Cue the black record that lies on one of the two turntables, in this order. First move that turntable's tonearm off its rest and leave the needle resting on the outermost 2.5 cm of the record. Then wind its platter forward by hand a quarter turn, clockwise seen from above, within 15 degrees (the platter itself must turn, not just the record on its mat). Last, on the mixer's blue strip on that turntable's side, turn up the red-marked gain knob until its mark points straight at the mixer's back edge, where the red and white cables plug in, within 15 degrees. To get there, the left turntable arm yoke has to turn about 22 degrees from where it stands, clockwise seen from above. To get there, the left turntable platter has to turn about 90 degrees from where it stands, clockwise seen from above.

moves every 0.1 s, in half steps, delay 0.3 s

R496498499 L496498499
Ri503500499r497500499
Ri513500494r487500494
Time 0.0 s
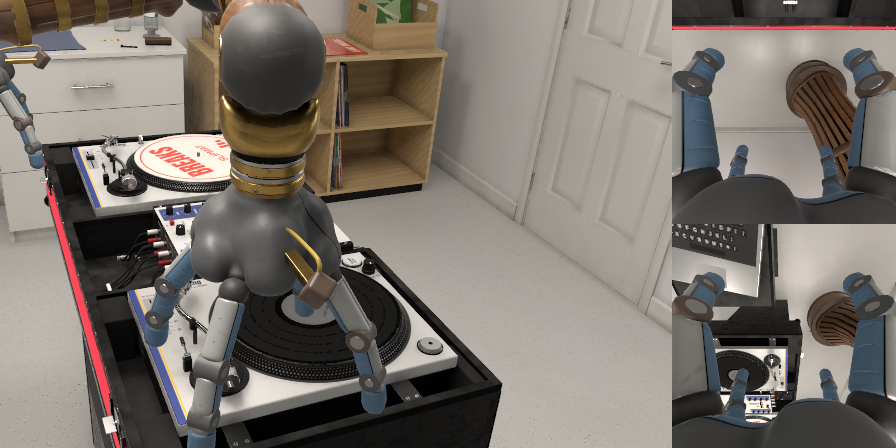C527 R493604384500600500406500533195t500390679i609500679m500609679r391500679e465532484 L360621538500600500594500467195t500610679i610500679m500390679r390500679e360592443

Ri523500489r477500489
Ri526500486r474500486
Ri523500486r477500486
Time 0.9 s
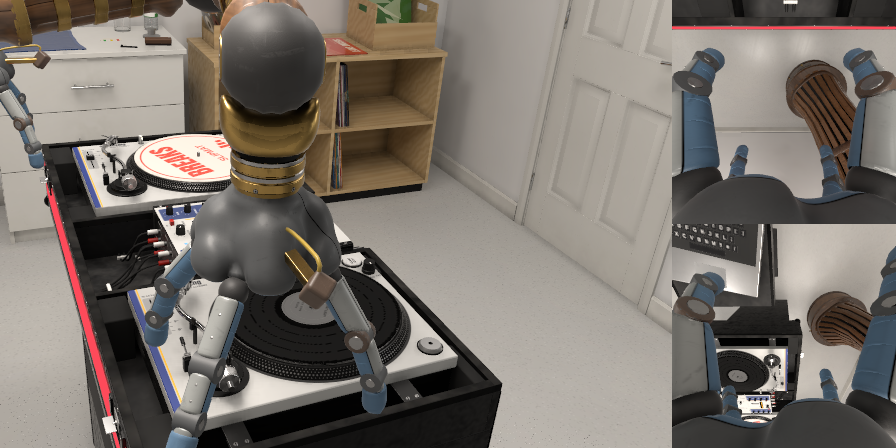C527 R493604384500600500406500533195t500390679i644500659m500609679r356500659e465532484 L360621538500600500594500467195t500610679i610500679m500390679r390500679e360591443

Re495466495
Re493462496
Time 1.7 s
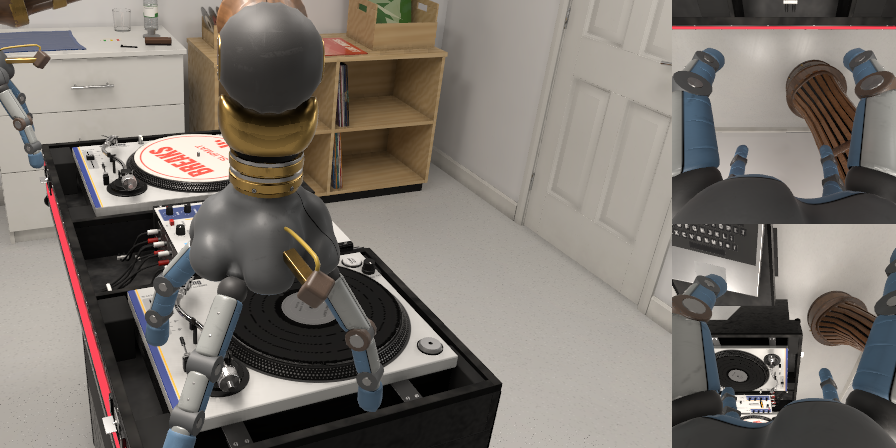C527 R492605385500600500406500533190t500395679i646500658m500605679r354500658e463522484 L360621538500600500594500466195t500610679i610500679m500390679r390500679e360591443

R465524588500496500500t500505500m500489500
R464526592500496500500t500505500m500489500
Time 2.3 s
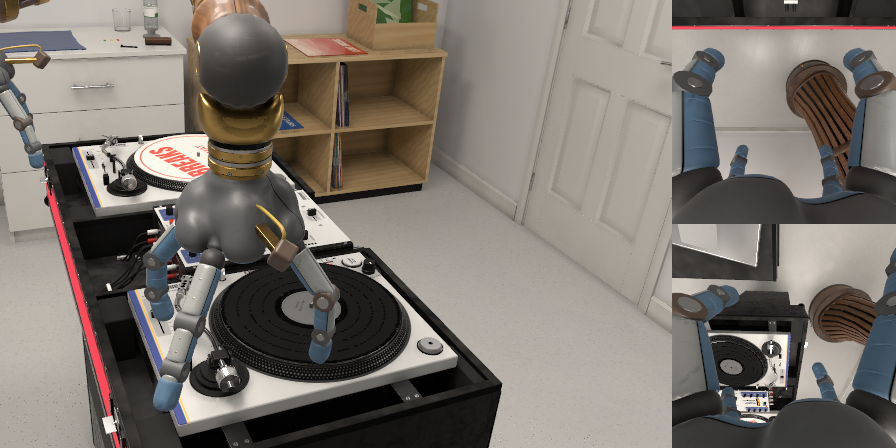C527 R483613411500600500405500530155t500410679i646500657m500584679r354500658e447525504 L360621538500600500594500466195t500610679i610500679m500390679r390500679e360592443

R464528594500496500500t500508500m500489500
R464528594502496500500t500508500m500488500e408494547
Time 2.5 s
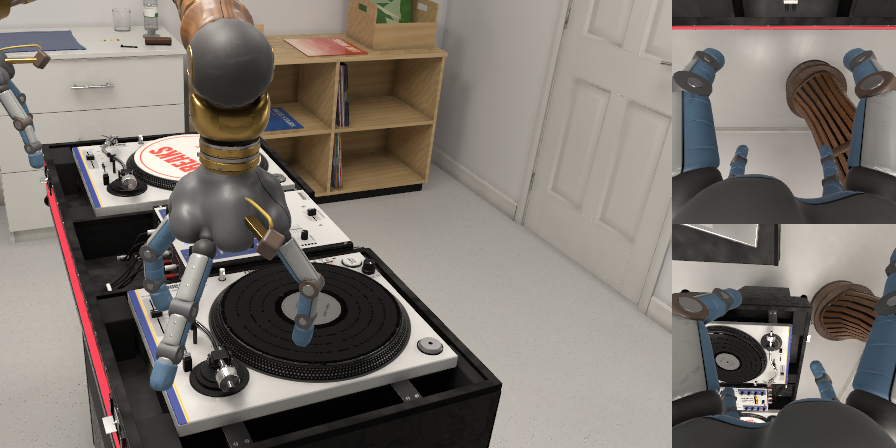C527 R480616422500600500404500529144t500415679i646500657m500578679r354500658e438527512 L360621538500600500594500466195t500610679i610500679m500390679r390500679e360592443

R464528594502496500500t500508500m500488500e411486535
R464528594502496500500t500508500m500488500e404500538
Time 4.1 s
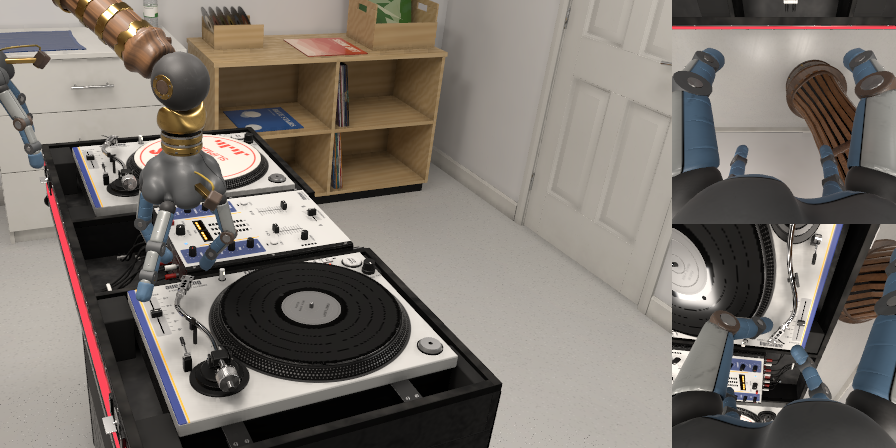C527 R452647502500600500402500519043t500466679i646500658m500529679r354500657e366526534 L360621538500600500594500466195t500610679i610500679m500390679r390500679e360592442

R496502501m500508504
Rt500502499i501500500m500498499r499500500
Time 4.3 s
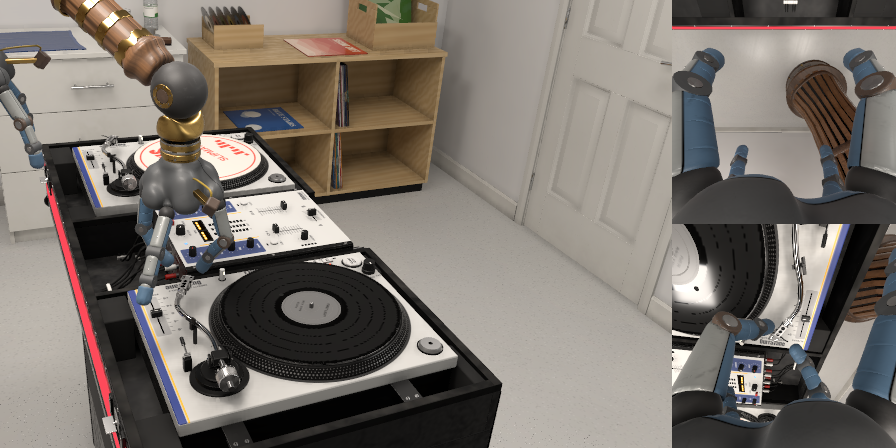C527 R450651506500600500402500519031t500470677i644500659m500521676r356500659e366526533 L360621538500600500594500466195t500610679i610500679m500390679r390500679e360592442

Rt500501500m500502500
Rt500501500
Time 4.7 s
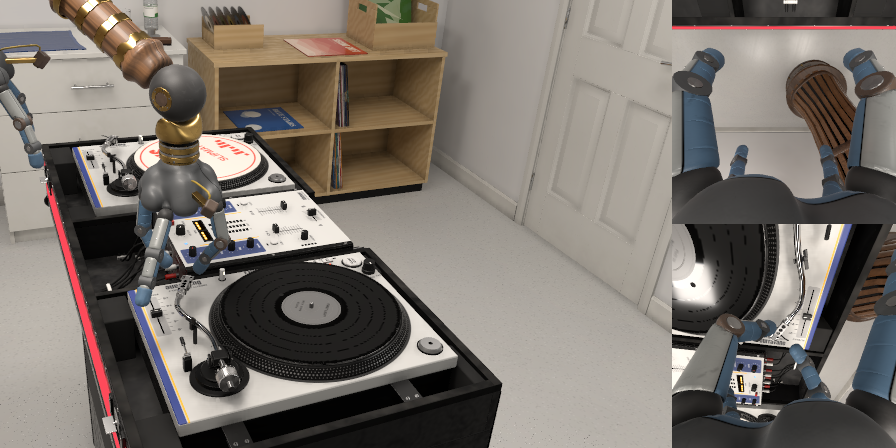C527 R450652507500600500402500519033t500472678i647500657m500525678r353500657e365526534 L360621538500600500594500466195t500610679i610500679m500390679r390500679e360592442

R495494497
hold
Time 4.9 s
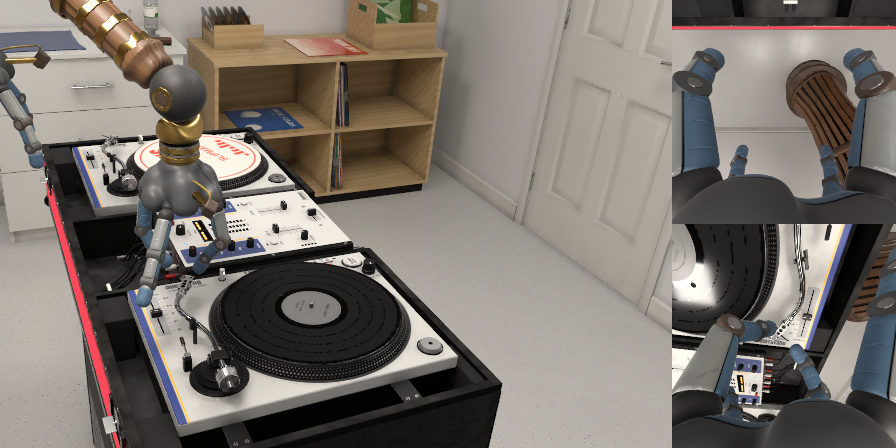C527 R450652507500600500402500519034t500472678i645500659m500526678r355500659e365526534 L360621538500600500594500466195t500610679i610500679m500390679r390500679e360592442

hold
hold
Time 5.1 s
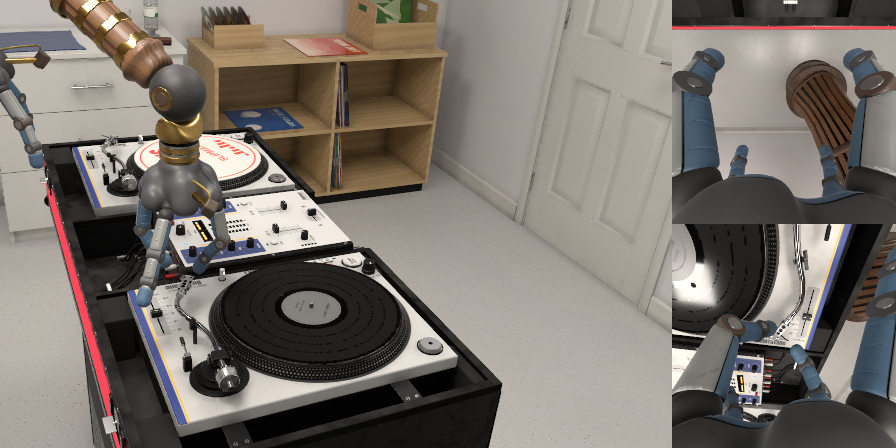C527 R450652507500600500402500519036t500472679i644500659m500528678r356500659e365526534 L360621538500600500594500466195t500610679i610500679m500390679r390500679e360592442

R498510500t500503500i502500498m500497500r498500498e512502501
R498524500t500506497i501500499m500490495r500500499e522500502
R498538500t500501500i502500498m500498500r498500498e528502503
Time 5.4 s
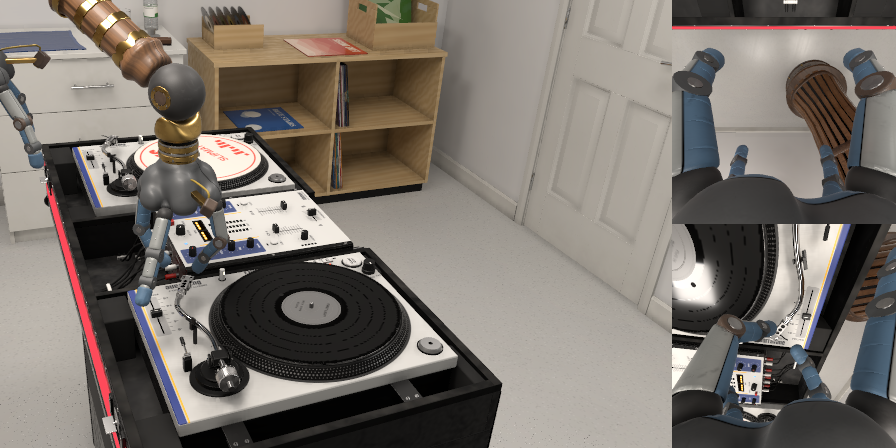C527 R450651507500600500402500519036t500472679i644500659m500528679r356500659e365526534 L360621538500600500594500466195t500610679i610500679m500390679r390500679e360592442

R498544501t500505498i501500499m500491496r498500498e521514505
R498538501t500512494i498500501m500482491r500500499e522516503
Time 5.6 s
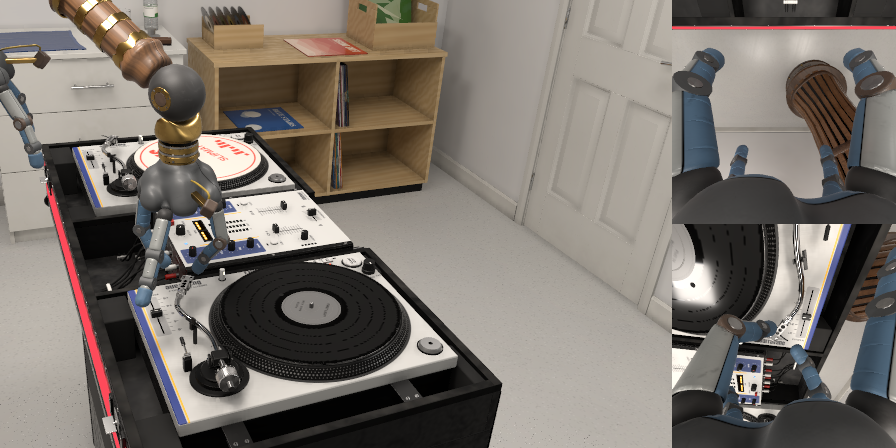C527 R450652507500600500402500519036t500473679i644500659m500528679r356500659e366526534 L360621538500600500594500466195t500610679i610500679m500390679r390500679e360592442

R496526499t500500501i503500497m500499500r496500496e518506502
R496510499t500505498i501500499m500493497r498500498e512500501
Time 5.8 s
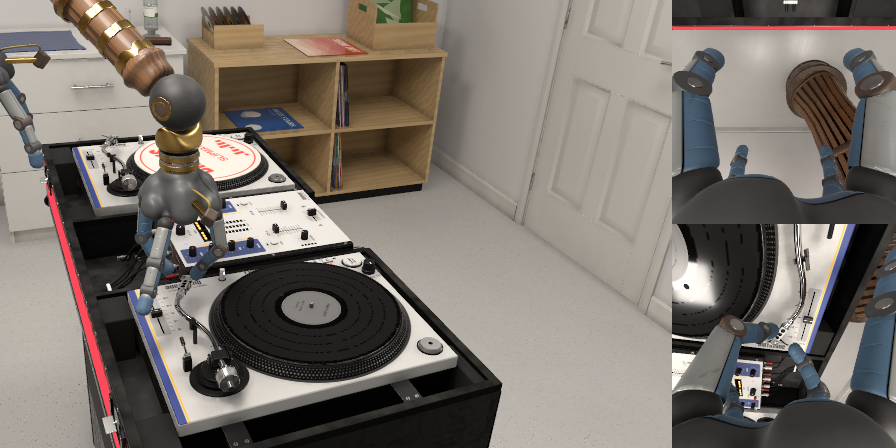C527 R450657507500600500402500519026t500476677i643500660m500522676r358500662e369526534 L360621538500600500594500466195t500610679i610500679m500390679r390500679e360591442

Rt500491505i507500494m500514507r495500496e504500501
Rt500495503i503500497r495500496
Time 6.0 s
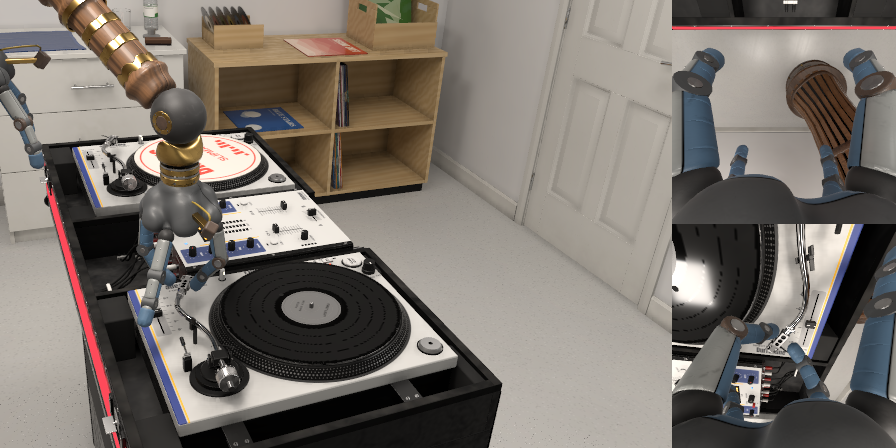C527 R450662507500600500402500519018t500480676i642500661m500518675r359500662e371528534 L360621538500600500594500466195t500610679i610500679m500390679r390500679e360592442

R496498499498500500500t500494503i505500496m500510505
Ri503500497r496500496
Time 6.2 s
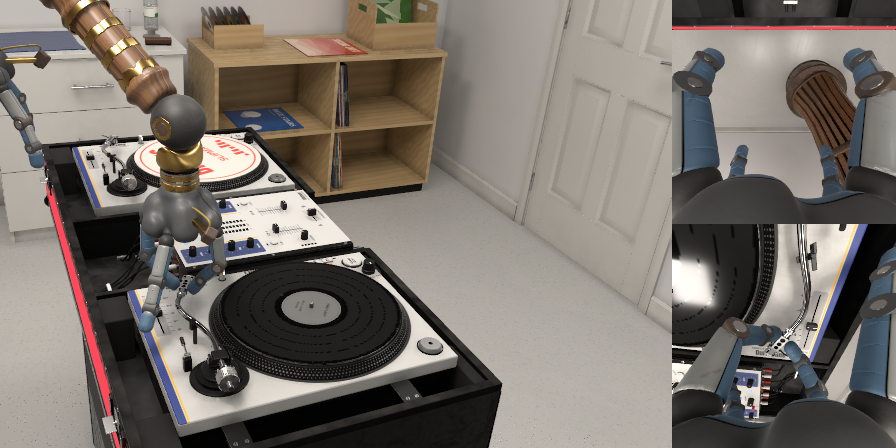C527 R450663507500600500402500519015t500480676i640500663m500515674r360500663e373527534 L360621538500600500594500466195t500610679i610500679m500390679r390500679e360591442

hold
Rt500503500m500497500
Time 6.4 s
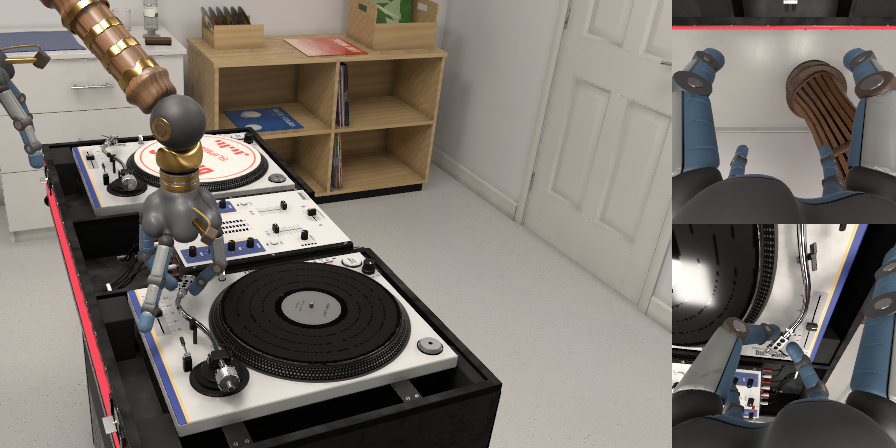C527 R450663507500600500402500519024t500477678i643500660m500521677r358500661e373527534 L360621538500600500594500466195t500610679i610500679m500390679r390500679e360591442

Rt500505500m500495500
Rt500505500m500495500
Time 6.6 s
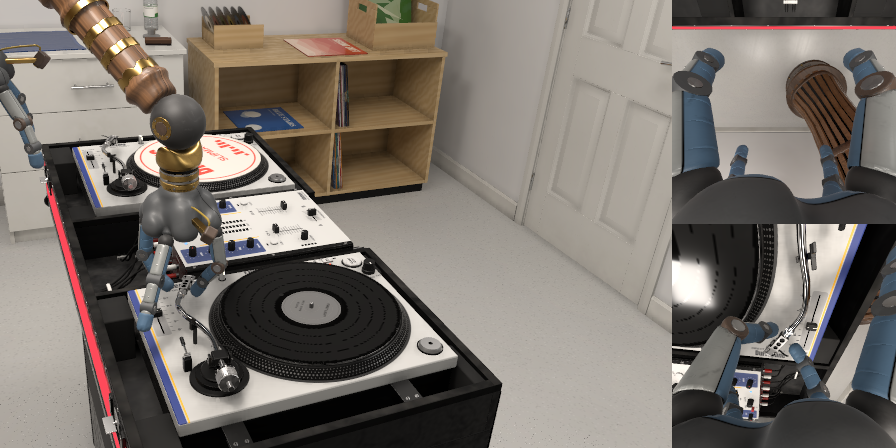C527 R450663507500600499402500519030t500475679i645500659m500525679r356500660e372528534 L360621538500600500594500466195t500610679i610500679m500390679r390500679e360591442

Rt500505500m500494500
Rt500505500m500494500
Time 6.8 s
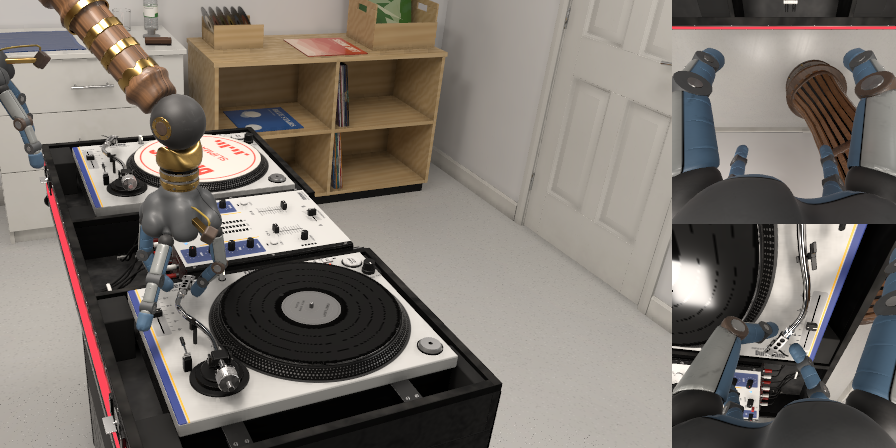C527 R450663507500600499402500519029t500476679i646500658m500525679r358500661e372528534 L360621538500600500594500466195t500610679i610500679m500390679r390500679e360591442

Rt500505500m500494500
Rt500505500m500494500
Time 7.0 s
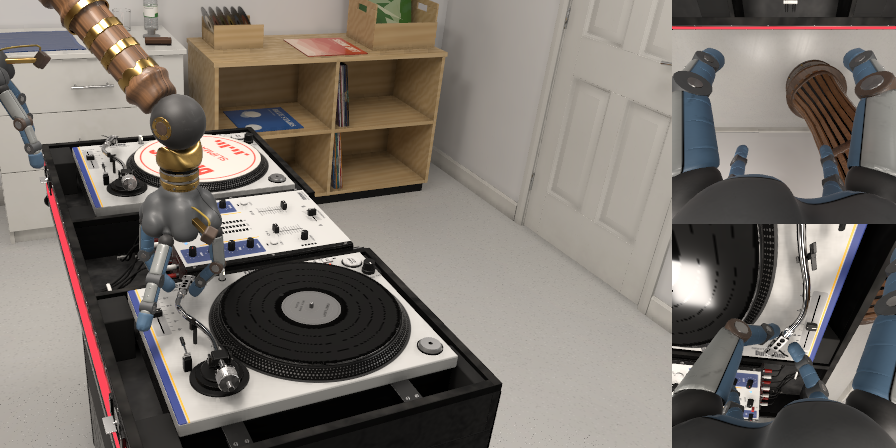C527 R450663507500600499402500519022t500480679i646500657m500521679r358500661e372528534 L360621538500600500594500466195t500610679i610500679m500390679r390500679e360591442

Rt500505500m500494500
Rt500501499m500498499
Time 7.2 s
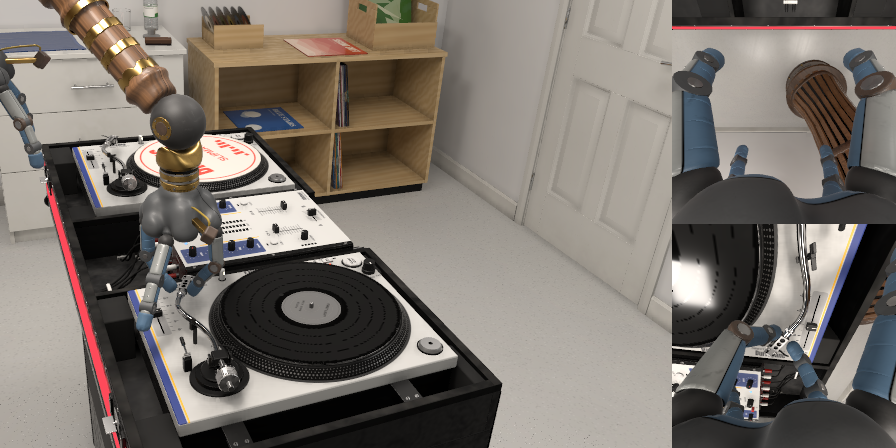C527 R450663507500600499402500519016t500482679i646500657m500518679r358500661e372528534 L360621538500600500594500466195t500610679i610500679m500390679r390500679e360591442

Rt500504497i498500502m500493495r497500497
Rt500507495i493500506m500489492r501500500
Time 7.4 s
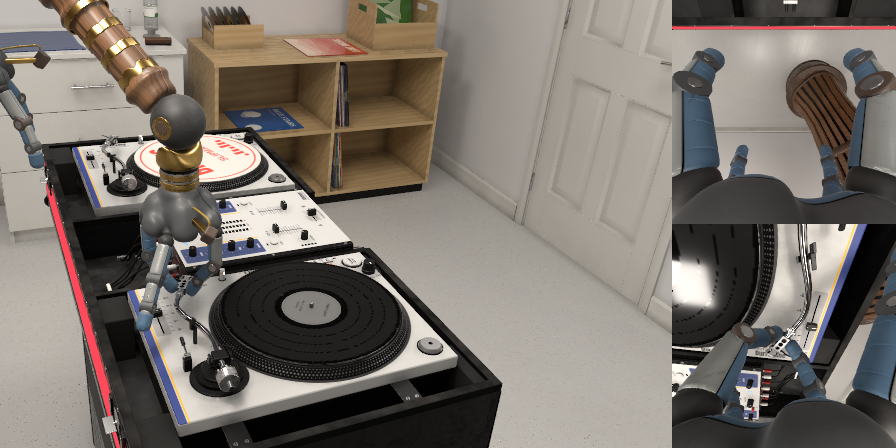C527 R450663507500600499402500519012t500484679i646500657m500516680r358500661e372528534 L360621538500600500594500466195t500610679i610500679m500390679r390500679e360591442

Rt500509495m500487492r505500504
Ri492500506r506500505
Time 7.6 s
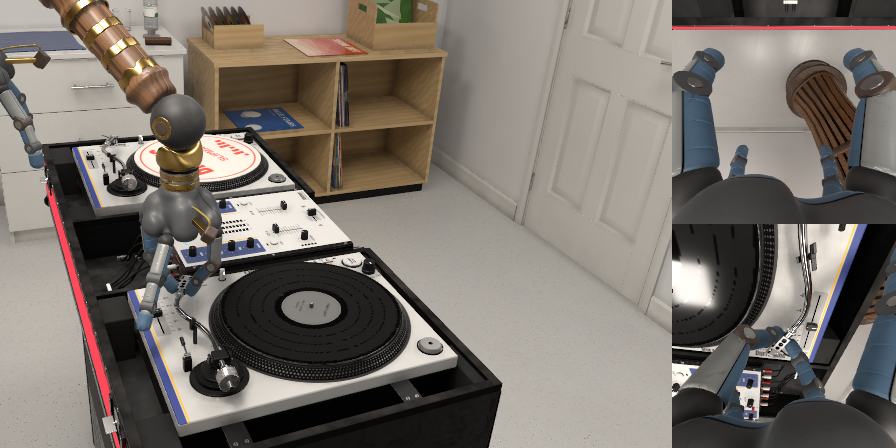C527 R450663507500600499402500519010t500485680i646500657m500515681r358500661e372528534 L360621538500600500594500466195t500610679i610500679m500390679r390500679e360591442

Ri492500506r505500504
Ri492500506r504500503
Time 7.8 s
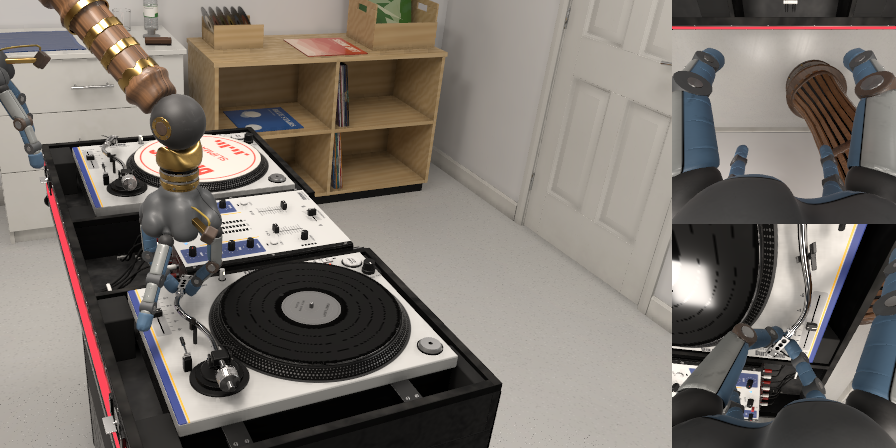C527 R450663507500600499402500519009t500485679i644500659m500514679r360500663e372528534 L360621538500600500594500466195t500610679i610500679m500390679r390500679e360591442

Ri492500505
Ri492500505r503500502
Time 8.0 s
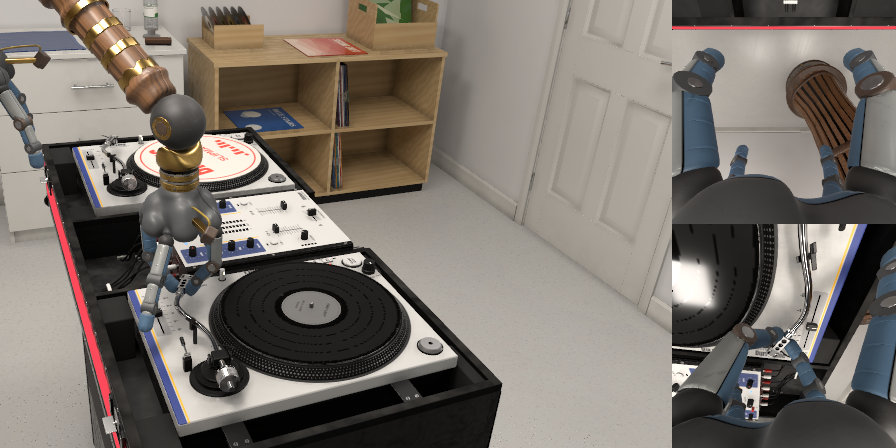C527 R450663507500600499402500519008t500486679i639500663m500514679r366500667e372528534 L360621538500600500594500466195t500610679i610500679m500390679r390500679e360591442

R499496498i492500505
R499488498i492500505
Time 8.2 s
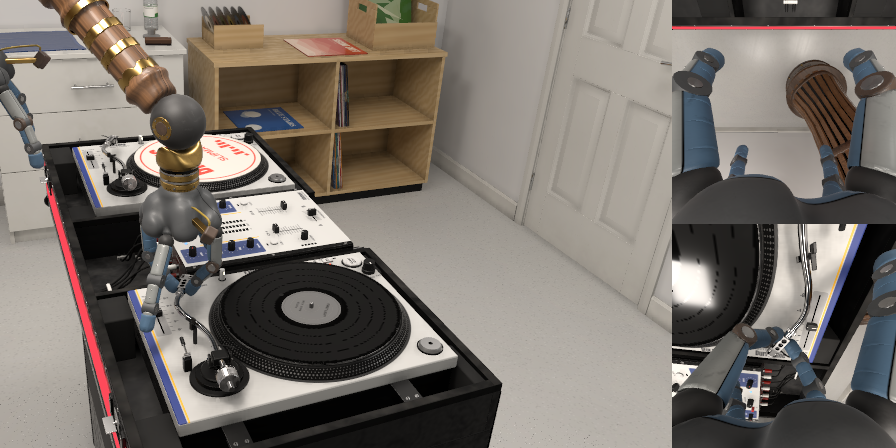C527 R450663507500600499402500519008t500486679i635500666m500514679r367500669e372528534 L360621538500600500594500466195t500610679i610500679m500390679r390500679e360591442

R500480498500502500500i491500505m499488494r501500500
R510480502500508500500
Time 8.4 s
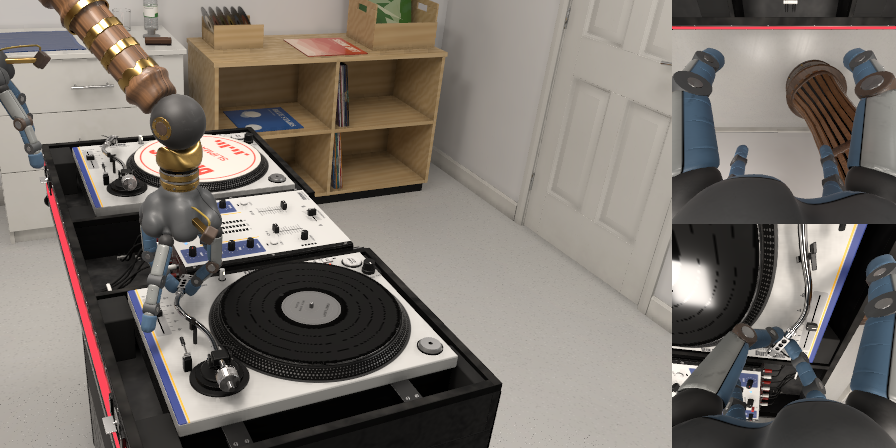C527 R450663507500600499402500519008t500486679i630500670m500514679r369500670e372528534 L360621538500600500594500466195t500610679i610500679m500390679r390500679e360591442

R521486507500516500500i495500502r502500501
R536492513500524500500i496500502r505500503
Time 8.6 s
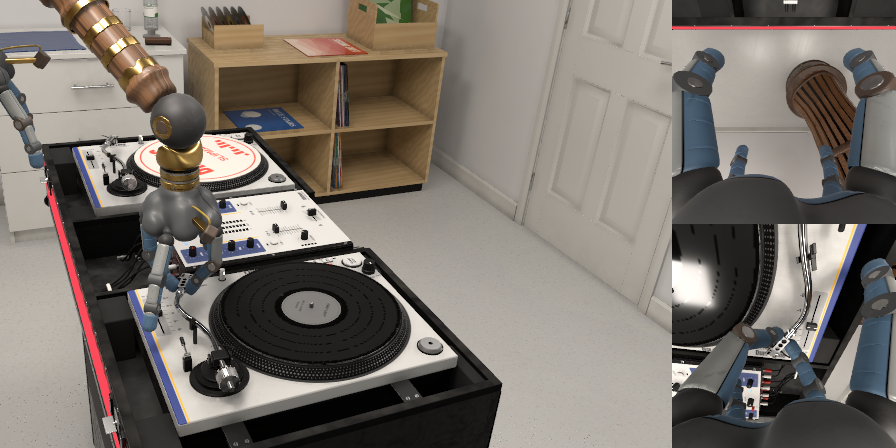C527 R450662507500600499402500519008t500486679i625500672m500514679r371500671e372527534 L360621538500600500594500466195t500610679i610500679m500390679r390500679e360591442

R546496516500530498500i496500501r507500504
R550498513500532498500
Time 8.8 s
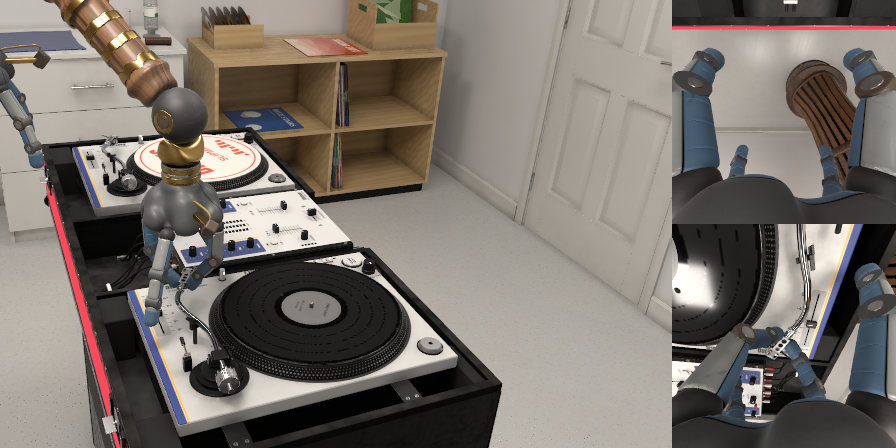C527 R451660507500600499402500522008t500486679i620500675m500514679r372500671e372526534 L360621538500600500594500466195t500610679i610500679m500390679r390500679e360591442

R549498510500530500500
R540502506500524500500
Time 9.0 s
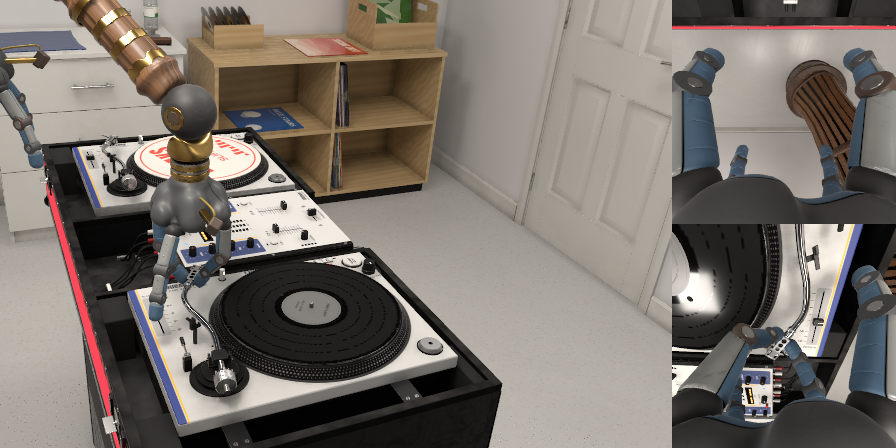C527 R455659509500600499405500531008t500486679i618500676m500514679r373500672e375526534 L360621538500600500594500466195t500610679i610500679m500390679r390500679e360591442

R528508503500518498500r502500501
R514512501502512499500
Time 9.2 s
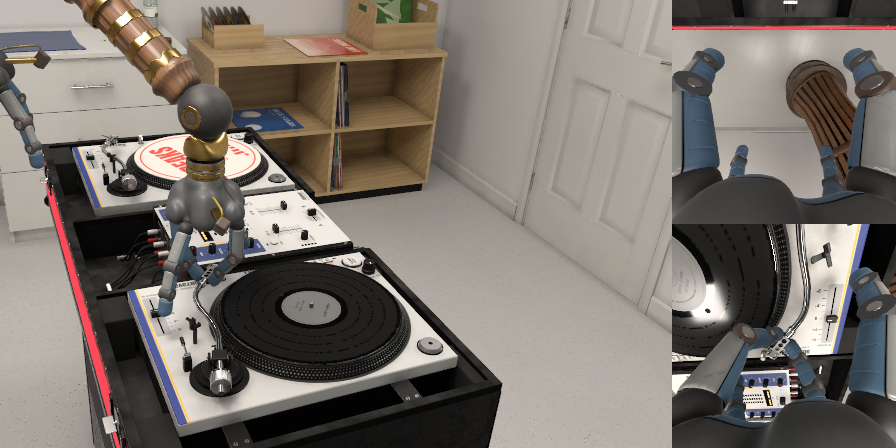C527 R459660511500600499408500539008t500486679i616500677m500514679r377500674e379527534 L360621538500600500594500466195t500610679i610500679m500390679r390500679e360591442

R502512499
R499510498
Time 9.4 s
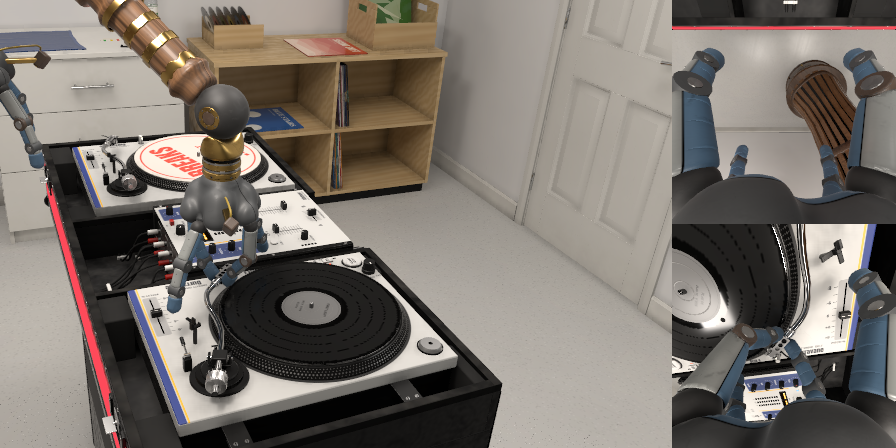C527 R466660512499600499414500551008t500486679i615500677m500514679r378500675e383528534 L361621538500600500594500466195t500610679i610500679m500390679r390500679e360591442

R498506500
R498502500
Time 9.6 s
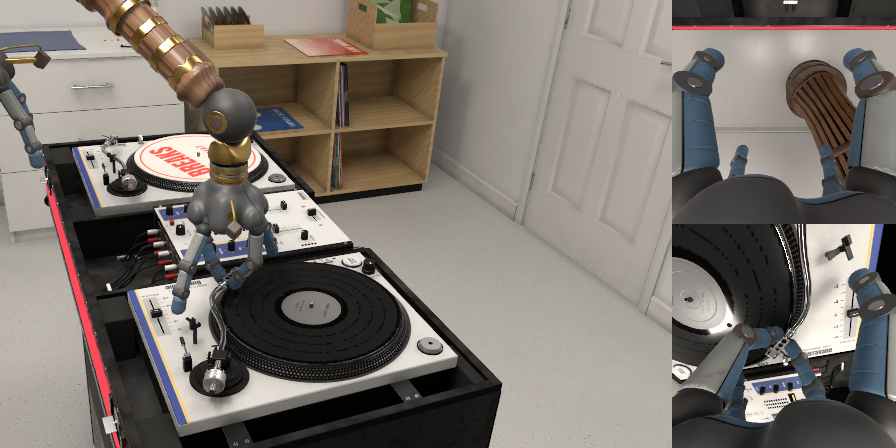C527 R468662512500600500417500555008t500486679i615500677m500514679r379500675e386530534 L360621538500600500594500466195t500610679i610500679m500390679r390500679e360591442

hold
hold
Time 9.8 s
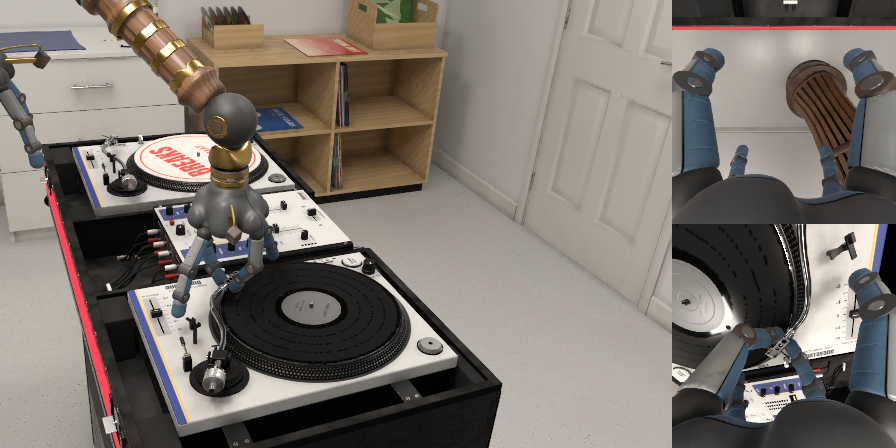C527 R468663512500600500417500555008t500486679i615500677m500514679r380500676e386531534 L360621538500600500594500466195t500610679i610500679m500390679r390500679e360591442

Rt500506497m499491495r501500500
Rt500502499m500497498
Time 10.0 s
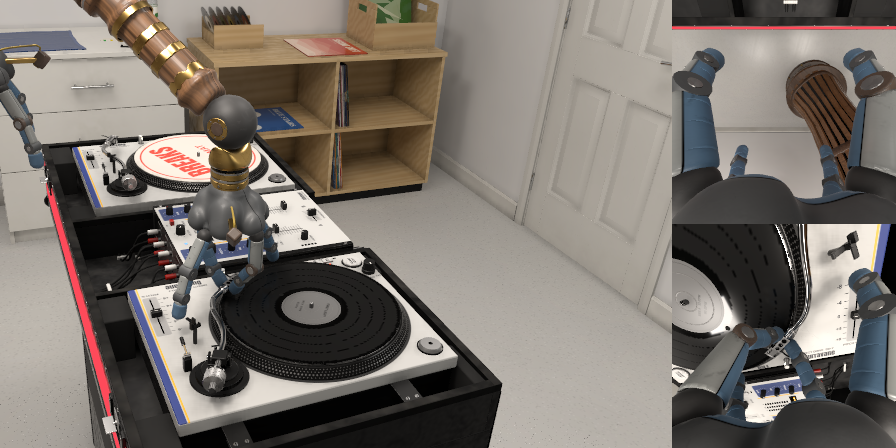C527 R468664512500600500417500555008t500486679i615500677m500514679r380500676e386531534 L360621538500600500594500466195t500610679i610500679m500390679r390500679e360591442

Rt500499500m500501500r499500500
Rt500499500m500501500r499500500
Rt500498500m500502500
Rt500498500m500502500
Rt500494500i509500496m500506500r493500496
Rt500493500i520500490m500507500r486500491
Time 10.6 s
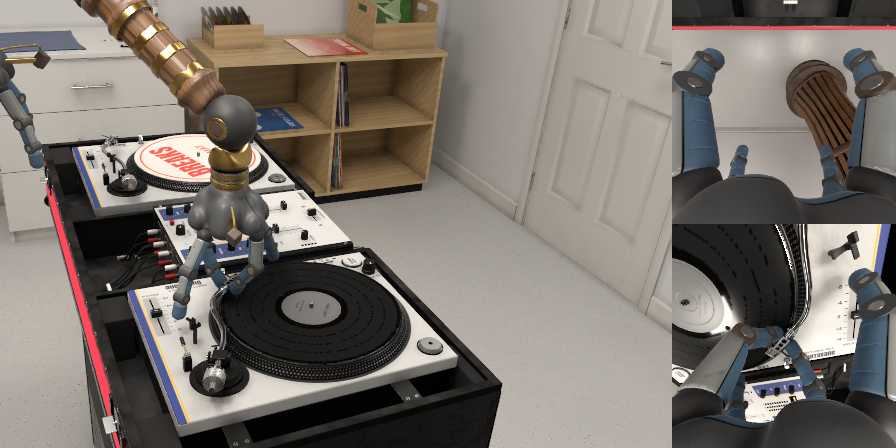C527 R468663512500600500417500555012t500484679i615500677m500516679r380500676e386531534 L360621538500600500594500466195t500610679i610500679m500390679r390500679e360591442

Ri518500490r481500487
Ri516500489r482500487
Ri513500490r487500490
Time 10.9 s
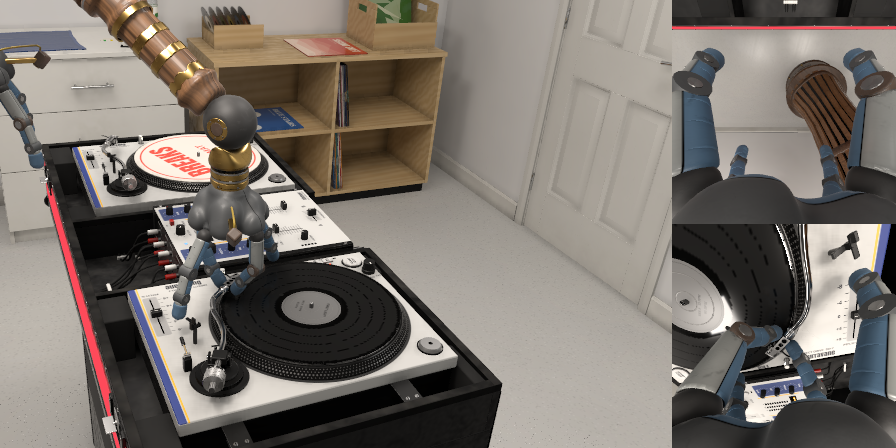C527 R468663512500600500417500555014t500483679i615500677m500517679r380500676e386531534 L360621538500600500594500466195t500610679i610500679m500390679r390500679e360591442

Ri511500492r492500494
hold
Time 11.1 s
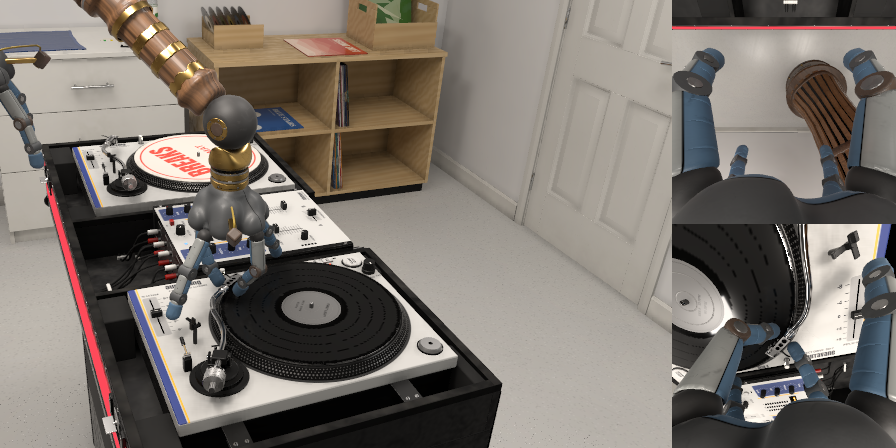C527 R468664512500600500417500555025t500477679i631500669m500522679r368500669e386531534 L360621538500600500594500466195t500610679i610500679m500390679r390500679e360591442

Ri503500497r498500498
Ri501500499
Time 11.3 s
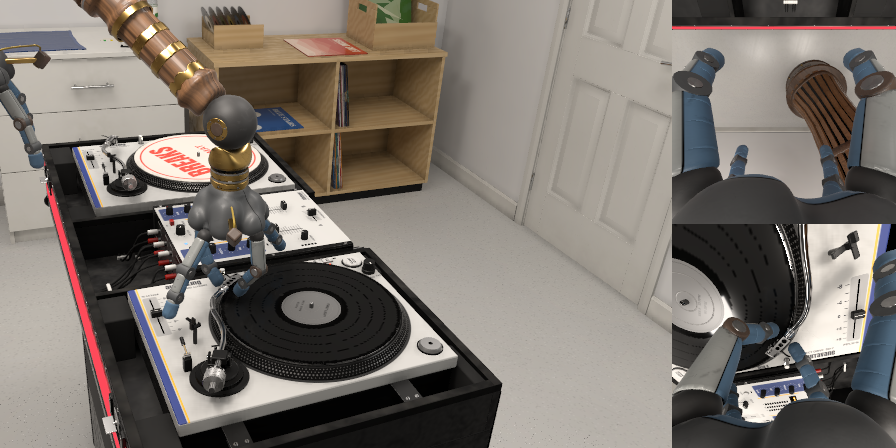C527 R468663512500600500417500555027t500477679i637500664m500523679r358500661e386531534 L360621538500600500594500466195t500610679i610500679m500390679r390500679e360591442

Rr498500498
Rr496500497
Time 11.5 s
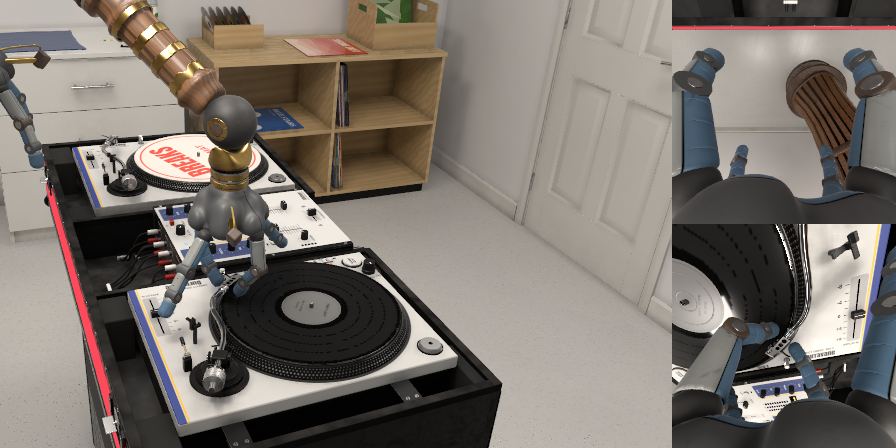C527 R468663512500600500417500555027t500476679i644500659m500523679r355500659e386531534 L360621538500600500594500466195t500610679i610500679m500390679r390500679e360591442

hold
R497492497r498500498
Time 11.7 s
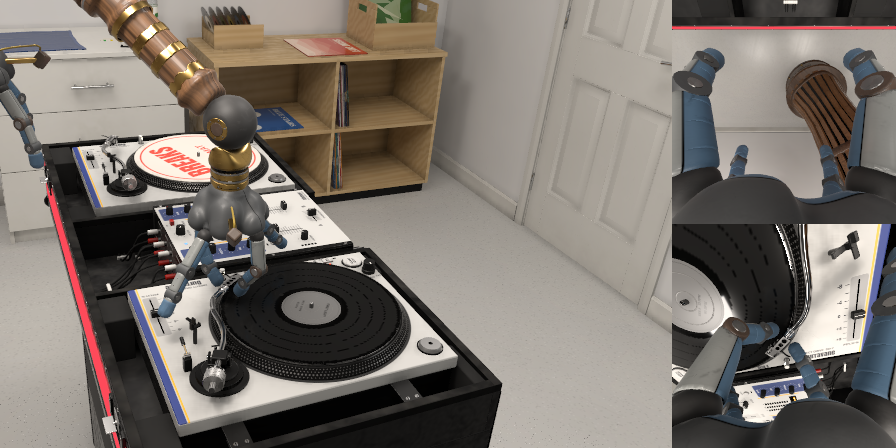C527 R468664512500600500417500555027t500476679i644500659m500523679r356500659e386531534 L360621538500600500594500466195t500610679i610500679m500390679r390500679e360591442

R497484497
R496470499
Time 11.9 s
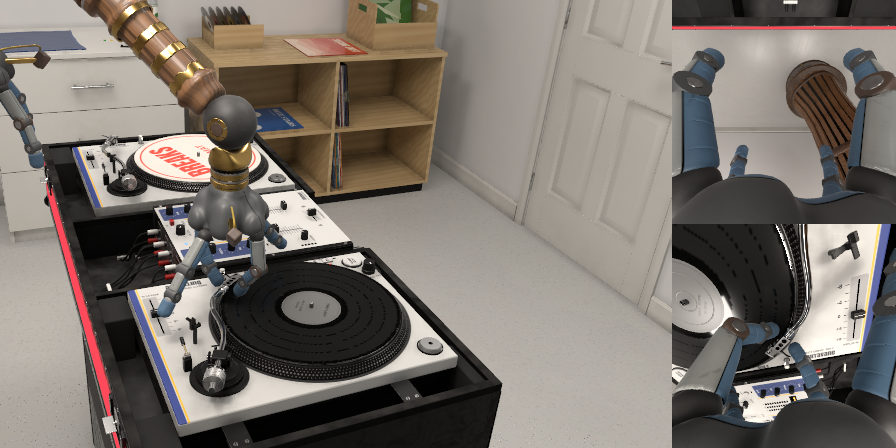C527 R468664512500600500417500555027t500476679i646500658m500523679r356500660e386531534 L360621538500600500594500466195t500610679i610500679m500390679r390500679e360591442

R497460497
R497454497
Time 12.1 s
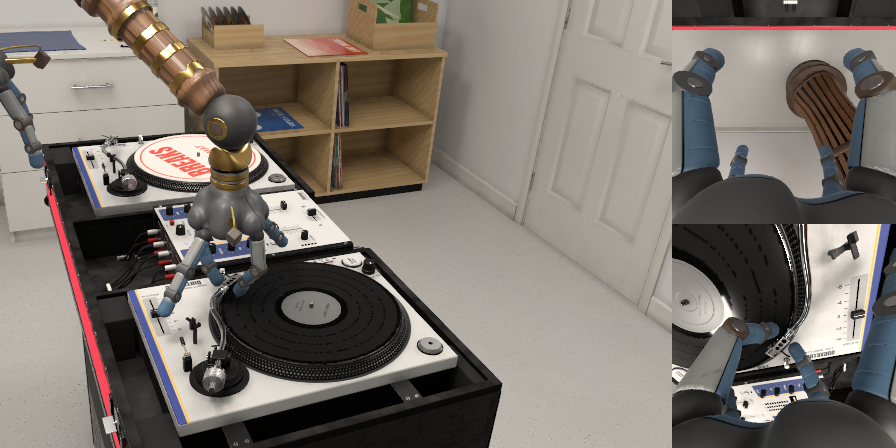C527 R468663512500600500417500555027t500476679i646500658m500523679r354500658e386531534 L360621538500600500594500466195t500610679i610500679m500390679r390500679e360591442

R496454499
R496470499
